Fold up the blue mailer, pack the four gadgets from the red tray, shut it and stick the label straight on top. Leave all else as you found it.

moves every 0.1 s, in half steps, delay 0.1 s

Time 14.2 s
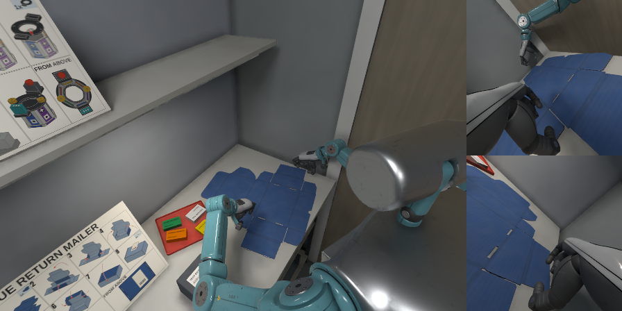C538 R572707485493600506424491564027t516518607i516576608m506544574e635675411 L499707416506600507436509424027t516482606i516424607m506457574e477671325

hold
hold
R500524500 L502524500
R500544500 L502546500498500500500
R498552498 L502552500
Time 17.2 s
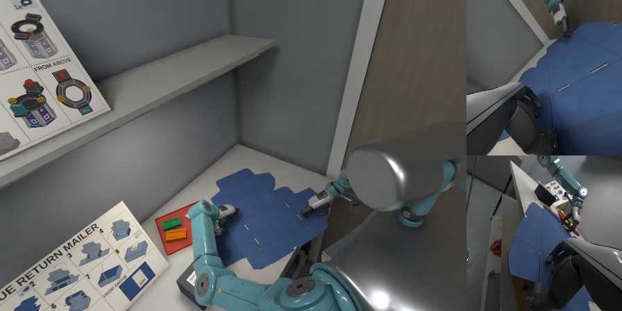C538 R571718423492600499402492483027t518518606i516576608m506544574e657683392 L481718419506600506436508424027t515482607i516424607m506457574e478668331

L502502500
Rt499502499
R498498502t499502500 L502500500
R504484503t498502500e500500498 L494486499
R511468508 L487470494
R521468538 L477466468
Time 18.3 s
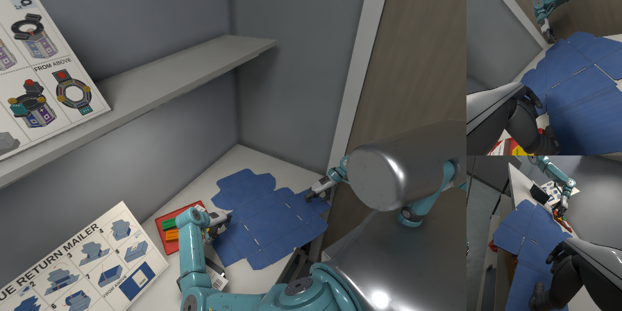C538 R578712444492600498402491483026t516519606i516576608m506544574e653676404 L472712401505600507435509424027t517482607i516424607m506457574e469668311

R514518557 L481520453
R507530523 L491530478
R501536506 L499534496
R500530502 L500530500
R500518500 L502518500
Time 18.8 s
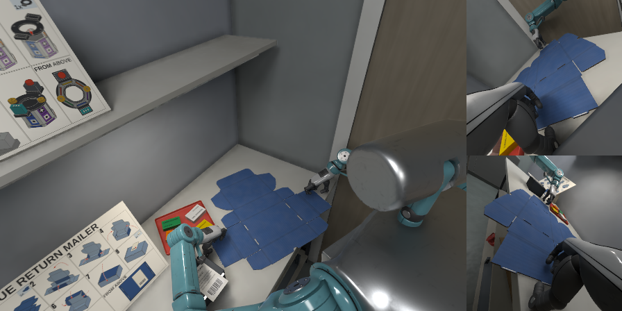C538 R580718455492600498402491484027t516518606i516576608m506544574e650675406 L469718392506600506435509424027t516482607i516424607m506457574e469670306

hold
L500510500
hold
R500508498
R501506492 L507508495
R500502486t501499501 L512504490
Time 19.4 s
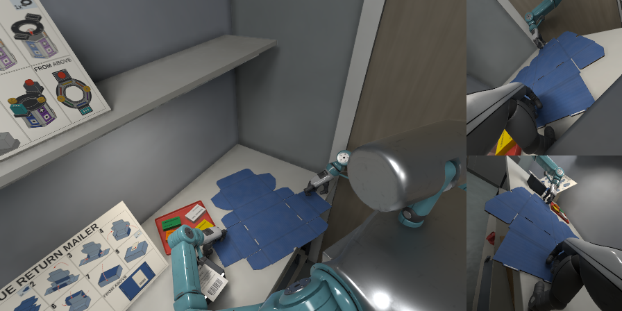C538 R581719455492600499402492484026t516519606i516576608m506544574e650676406 L469718392505600506435508424027t516482606i516424607m506457574e469670305

R499502482 L516502488
R497500481 L517502493t502500500
R492500485 L516502498t502500500
R488500488t501499500 L516500504t502500500
R487490492 L513492506
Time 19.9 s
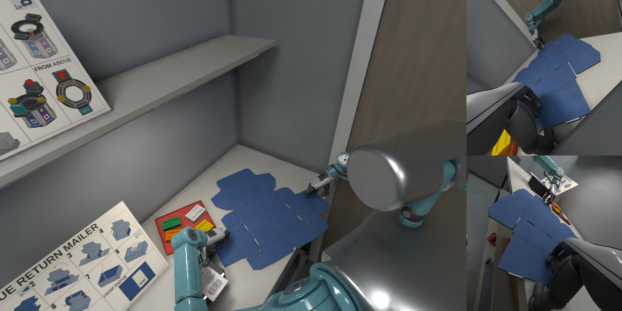C538 R580718451492600499402492484027t516517607i516576608m506544574e651677404 L473718390505600506435508424027t516482606i516424607m506457574e469670303

R487478492 L513478506t502500500
R483464491 L517464509
R478454486t502503499 L522454514t502497498
R469452481t502505498 L531452519
R461456476 L541454522t503495497
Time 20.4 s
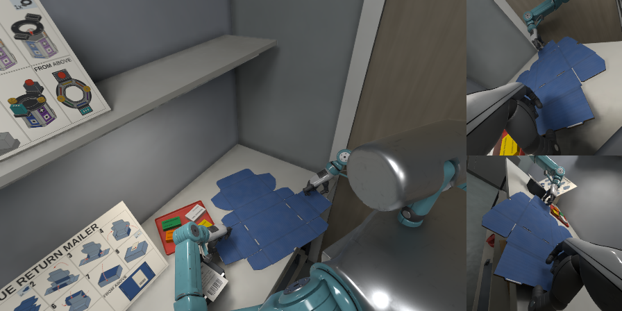C538 R577710449493600499402493484031t515513608i516576608m506544574e651675406 L475711392505600506435508424031t516486608i516424607m506457574e468668304

R452464472t503507497 L550464528t502494497
R444476469t503507497 L556476533t503494497
R440492467t503506497 L560494533t502495498
R442506467498500502500 L558506533
R450516472 L550516528t500501500
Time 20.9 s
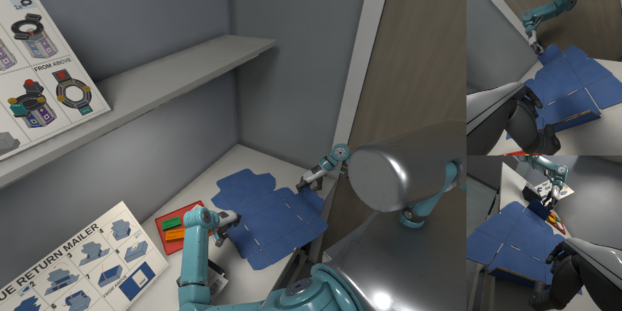C538 R565701443492600499402492484023t518522604i516576608m506544574e644675408 L487701398505600506435508424023t518478604i516424607m506457574e469669311

R463518480t500498501 L537518522t499502501
R494504497t499497501 L506502503t499502501
R530490517t498497502 L470490483t499502501
R558480533t498497501e532488505 L440480469t499502501
R562474544 L430474471t499502501
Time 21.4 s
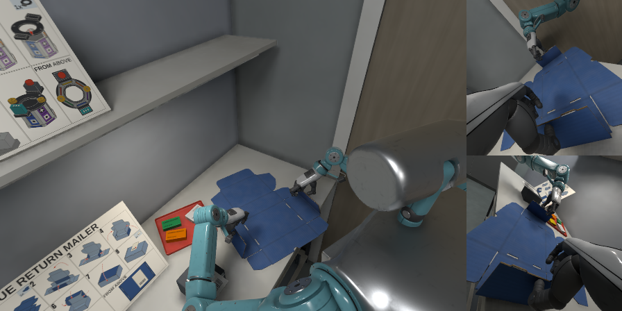C538 R564702442492600499402492484025t517519606i516576608m506544574e645676408 L488702399506600506435508424025t517481606i516424607m506457574e469668309

R520468552t499498501 L446468510t499502501
R467468558 L467468558
R430480560 L484482591
R422494559 L489494597t500499500
R432498548t501501500 L493498584t500499500
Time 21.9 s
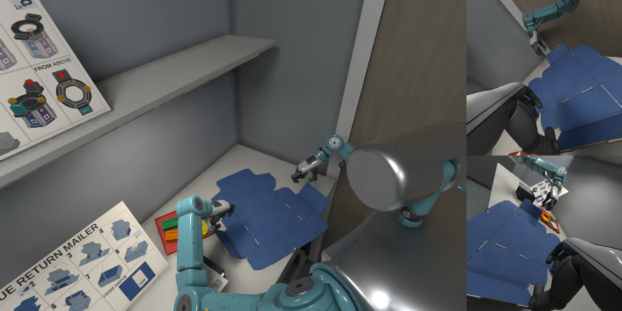C538 R560696456492600498402491483028t516517607i516576608m506544574e632668417 L478696410506600506435509425028t516483607i516424607m506457574e469662325

R450500537 L495500562
R473500520 L497502534
hold
hold
R500500498
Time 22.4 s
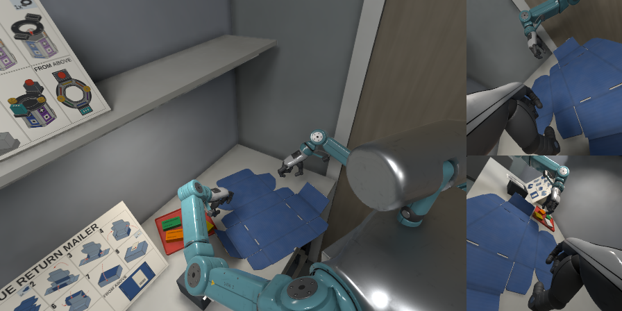C538 R551695463492600498402492483027t516518607i516576608m506544574e624664420 L477696421506600506435509425027t516482607i516424607m506457574e472659334

R500502500 L500502500500498500500
R497514504 L497512504500488500500
R497526506 L493526507500476500500
R497534506 L491534509500468500500
R497536506 L493536509500466500500
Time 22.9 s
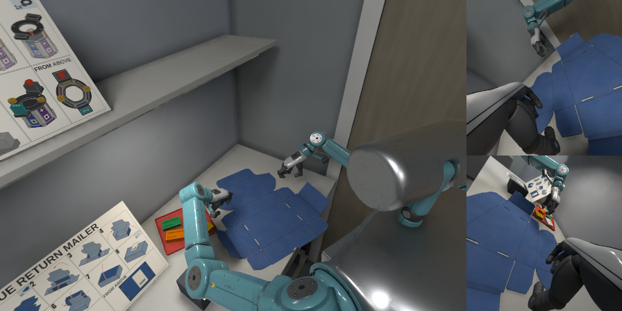C538 R551699464492600498402491484027t516518607i516576608m506544574e623665419 L476699422505600507444508417027t516482607i516424607m506457574e473662331

R497536506 L493536509500466500500e503518482
R497536506 L492536511502466500500
R497538506 L492536511502464500500
R497538508 L493538509500464500500
R497538508 L493540509500468500500
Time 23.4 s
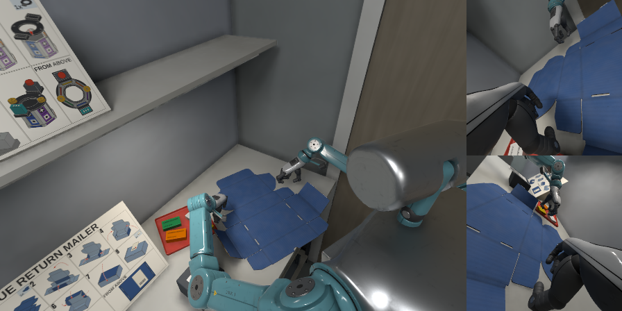C538 R550709465492600498402491484027t516518607i516576608m506544574e621666418 L474709425503600508474509404027t516482607i516424607m506457574e475667328

R497540506 L493540509500472500500
R498538502 L495538505500482500500
R500532500 L500532502
R496518497 L506520501500510502500
R494506497 L510508500500522500500
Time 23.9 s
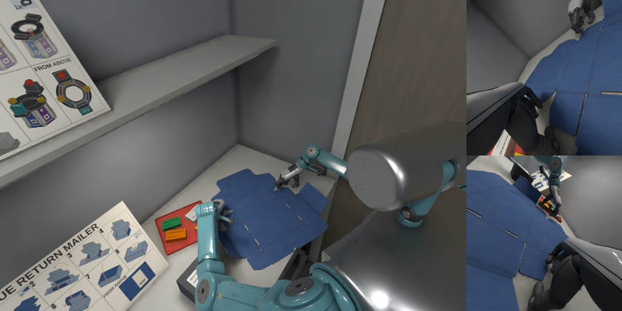C538 R550718466492600498402491484027t516518607i516576608m506544574e618666417 L473718426502600508490508401027t516482607i516424607m506457574e478670328

R492502497 L512502502500528500500
R490502497 L512502502500532500500
R491502495 L512502502500534500500
R493502495 L512502500500532500500
R493502495t500500499 L514502502500530500500t501500500
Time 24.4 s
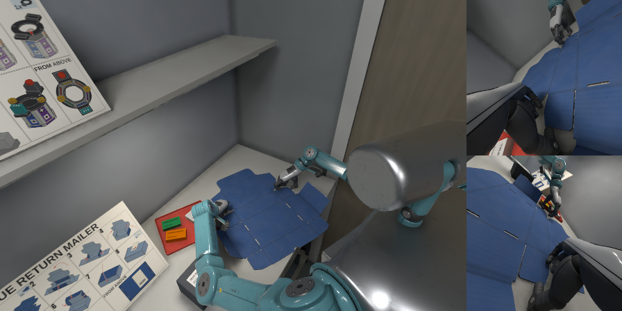C538 R548718465492600499402492484027t516518607i516576608m506544574e617667417 L475718426503600508463508407027t515482607i516424607m506457574e478667333

R491500495 L516500502500528498500
R489488494 L514490502500526498500
R489474494 L514474504500522498500
R485458492500504502500t501502499 L519458507502518500500t503498498
R477450488500510502500t502503499 L527450510500512500500
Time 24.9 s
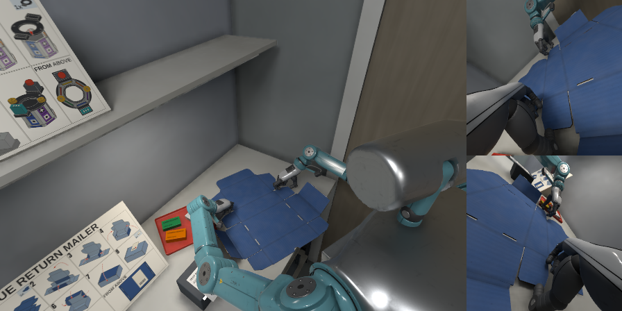C538 R547715465492600499402492484029t515516607i516576608m506544574e618667417 L478715426505600506443508418029t515484608i516424607m506457574e478663337

R466450485500512500500t502503498 L535450520500502498500t504497498
R457456479498516500500t503504498 L542456527500490498500t504497498
R447468476498520502500 L550468532500482498500
R445482475498524502500 L553482534500476498500t503497498
R449496478494528501500 L547496534497470493500t502499499
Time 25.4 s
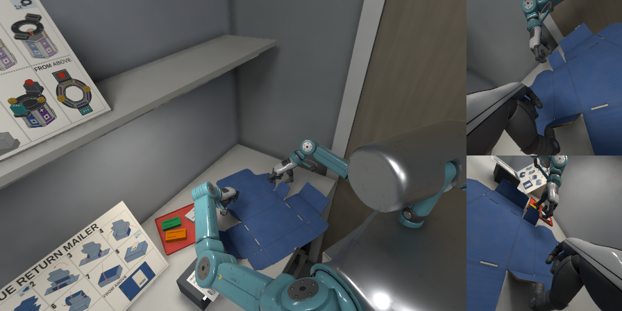C538 R538702460492600500400492498025t517519606i516576608m506544574e616667416 L486702431504600507447508416025t517481606i516424607m506457574e479662340

R454504481490532502500 L540506530496468487500
R464512486483532504500t499499500 L531512525495468483500t501502501
R469516489477528507500 L525516520493470479500t500503501
R473518492475528506500t498498501 L519518519493472477500t499503501
R477518492476528509500 L518518517496472475500t498502501
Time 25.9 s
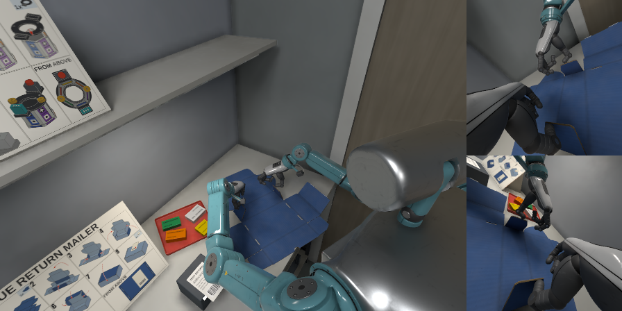C538 R527704456488599488404491525025t517520605i516576608m506544574e610670412 L496704438517599504473508404026t519481606i516424607m506457574e485664343

R479522495478528509500t499498501 L516522515498472475500t498502501
R483528495478528509500 L514526512497472477500
R483534495480528509500 L512534512497472477500t499501500
R484540496482528509500 L512540512499472480500t499500500
R488544496486526510500 L509546509500474484500
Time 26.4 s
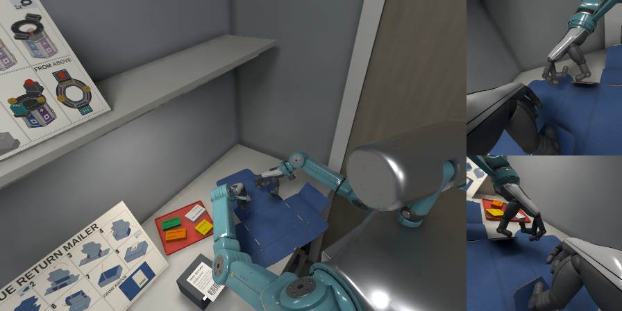C538 R522711454475593473414492551027t516518607i516576608m506544574e607674407 L500711442536593508500508400028t516483607i516424607m506457574e490669343

R492546497491522507500 L507544505502478488500e514518490
R496530499495512503500 L504528503
R498514498 L502516498
R498496498505494497500 L502498500499506506500
R502472498509488493500e514494516 L500474498498512512500
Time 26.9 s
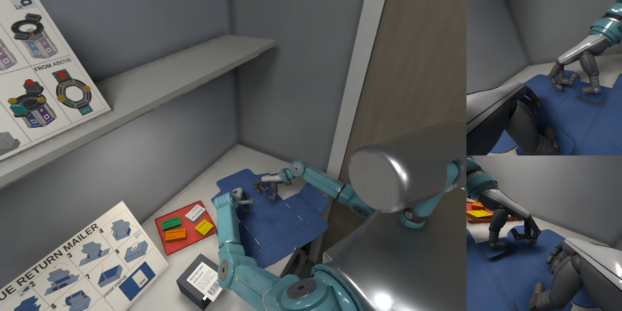C538 R520716454468590471421492561027t516518606i516576608m506544574e607676405 L501715443541590513512508401027t516482606i516424607m506457574e491670342

R510440500515482492500e523480532 L495442491502518516500
R520422499520476491500e530470541 L491422482501524520500
R529426496520472491500e531472537 L488426472501528522500
R538438490518472491500 L490436462501528522500
R555456474517472493500 L495456441503528519500
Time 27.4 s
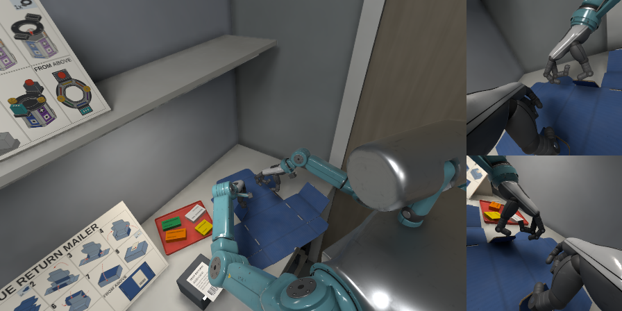C538 R526700453481596481410491543027t516518607i516576608m506544574e615670413 L499700438527596506491509401027t516483607i516424607m506457574e483666339

R569476458515472496500 L500476419504528515500
R579492447510472498500 L507492404502528510500
R581498444509472497500 L507498400503528509500
R584500442509472497500 L507500398503528509500
R584500442508474499500 L507500398503526509500
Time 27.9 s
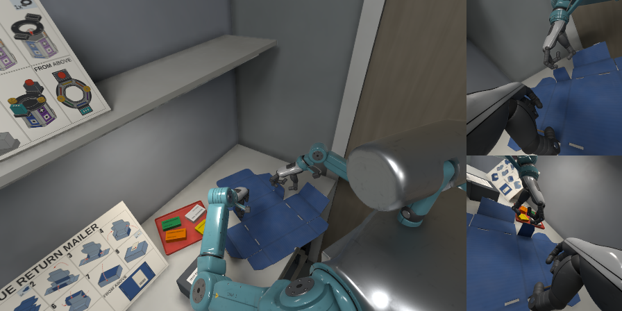C538 R545695441488599489402490518027t516518607i516576608m506544574e636674411 L499696415515599505466510407027t516483607i516424607m506457574e473669320

R584502442508474499500 L509500398503526507500
R584502442509472497500 L509502398503528507500
R584502442509472497500 L507502400503528509500
R581500446508474499500 L507502404503526509500
R565500455506480499500 L506500420503520507500
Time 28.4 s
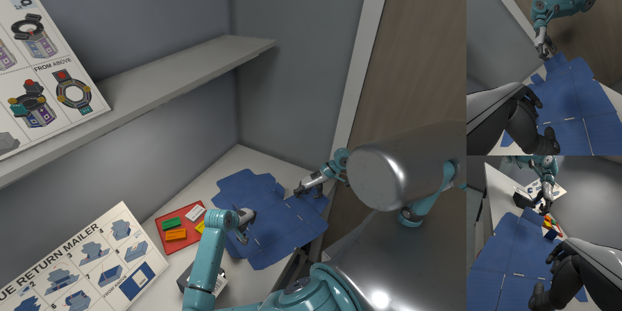C538 R567696426491600496401491493027t516518607i516576608m506544574e659673405 L501696388508600506443509418027t516483607i516424607m506457574e466666298

R548500467504484499500 L505500442501516504500
R525502484 L501502470
R509502495
R502500500500500500500 L500500500
hold
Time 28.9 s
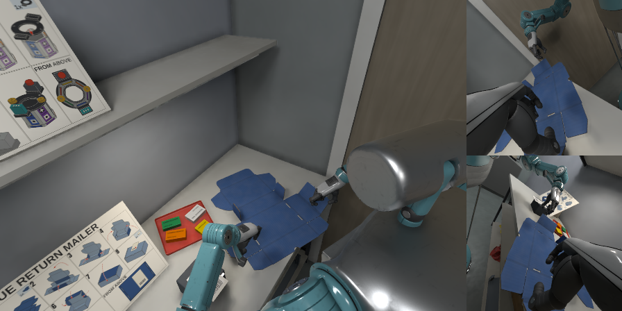C538 R576695420492600498402491483027t516518607i516576608m506544574e666670402 L502696378506600506435509424027t516483607i516424607m506457574e464664291

R500504500 L500502500
R500518498 L502518498
R503538494 L503538494
R507560491 L506560489
R508574489 L508574487
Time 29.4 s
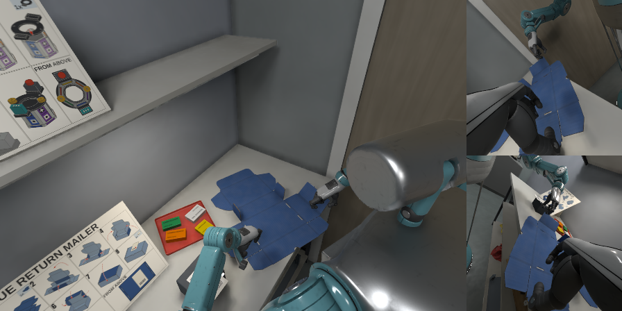C538 R577703419492600498402491483027t516518607i516576608m506544574e667672399 L502703377506600506436508424027t516483607i516424607m506457574e466666288

R507574491 L510574489
R505564493 L507564491
R503548496 L503548494
R500532498 L502534498
R495516495 L505516505
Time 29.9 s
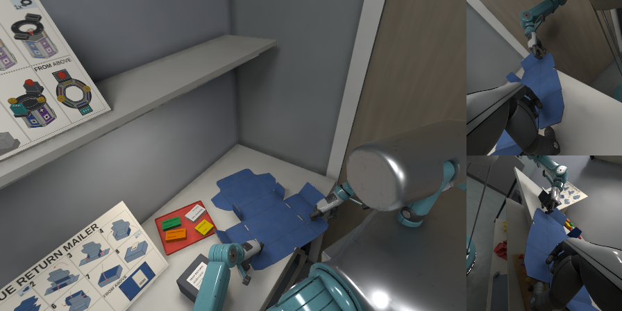C538 R578718417492600498402491483027t516518607i516576608m506544574e668675394 L504718375506600506435508424027t516483607i516424607m506457574e470670286

R487506492 L511504508
R485500494 L517502509t501499500
R485498494 L517500509t501499500
R491486495 L511488506
R491472493e493504503 L511474506500498498500
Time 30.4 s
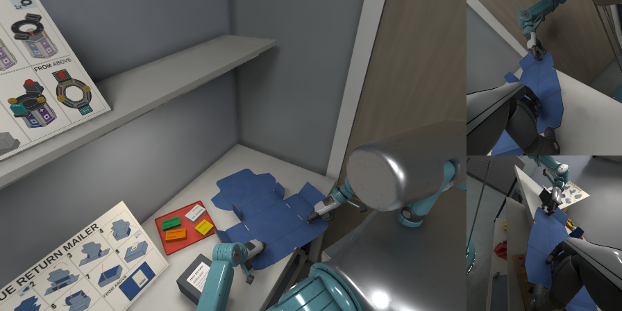C538 R575718416492600499402492483029t515515608i516576608m506544574e666677394 L506718376505600506435508424029t515484608i516424607m506457574e470671288

R485458492500504500500t502503499 L515458508502494498500
R477450488500510500500t502504498 L522450514502490498500t502497498
R466448483498514502500 L531448521500486498500t502495497
R457456477498516502500t503506497 L540454526500484498500t503495497
R449468474498520502500 L548468532500480498500t503495497
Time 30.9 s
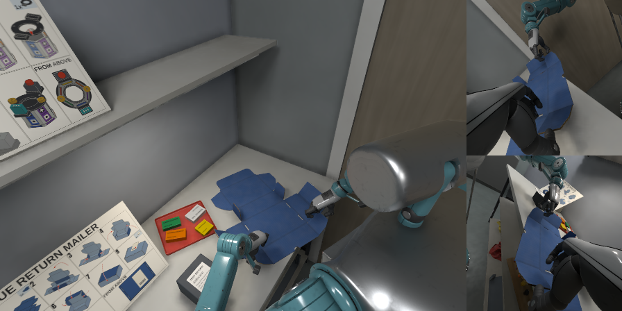C538 R570705414493600500401493491028t515516607i516576608m506544574e662678396 L511705380504600507443508419028t515483607i516424607m506457574e470672292

R445482475498524502500t503505498 L549482534500474498500t503496498
R449496478493528503500t502502499 L546496533497470493500
R454504483487532504500 L538504532496468487500
R464512486481532503500t500498501 L528512527495470483500t500502501
R469516489477530505500 L523514522493472479500t499503501
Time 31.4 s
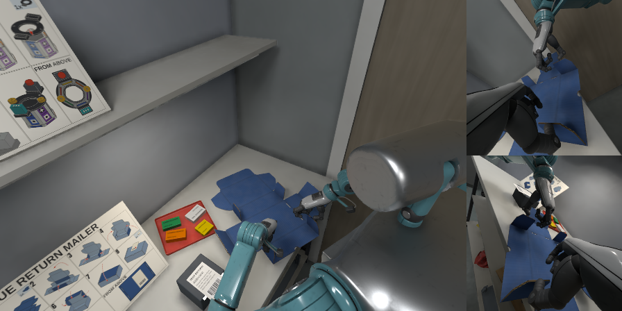C538 R558702408490599494402491517023t518521605i516576608m506544574e650685393 L522703388511599505465508407023t518479605i516424607m506457574e479680301

R475518492477528507500t499497502 L522516517493472477500t498503501
R479518493478528509500t499497501 L520516515496472475500t498503501
R481522493478528509500t499498501 L516522515498472475500
R481526493478528509500t499498501 L514526514497472477500t499502501
R483534495480528509500 L512534512499470480500
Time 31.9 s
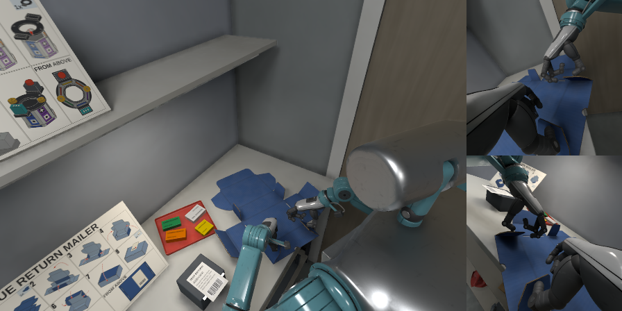C538 R551708405480595477410491543027t517518606i516576608m506544574e646690384 L527708392531595506492508401027t516482606i516424607m506457574e488686300

R484542496482528509500 L511540510501472480500
R488546496486524510500e497516443 L509544507500476484500
R492544497491520507500 L505544505500480488500
R496528499495512503500 L504528503501488494500
R498514498t499500500 L502516500
